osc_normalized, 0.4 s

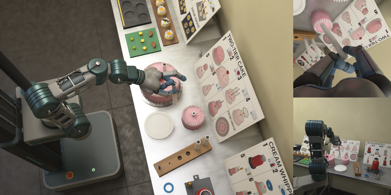R 611 -95 1088, 76 -13 -64, 65 9 75, 14, tips 0 28 121, 16 0 161, 0 62 157, -16 0 161. Base. Camera 471 -631 2286, 2 40 -92, 97 -21 -7

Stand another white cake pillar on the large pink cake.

[-0.018, 0.581, -0.041, -0.079, 0.009, 0.218, 0.82, 0.000, 0.000, 0.000, 0.000, 0.000, 0.000, 0.000, 0.000, 0.000, 0.000, 0.000, 0.000, 0.000, 0.000, 0.000]
